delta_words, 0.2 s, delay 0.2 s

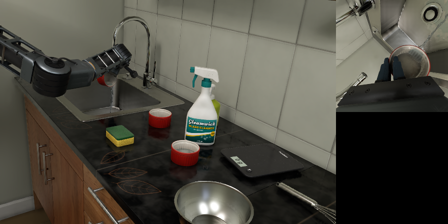R -221 391 1446, -26 50 83, -32 76 -56, 12. Camera 1370, 3 37 93, 100 -8 0

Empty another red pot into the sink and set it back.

R right 9 up 12 near 5 tipaway 9 cw 2 tipleft 16 close 12
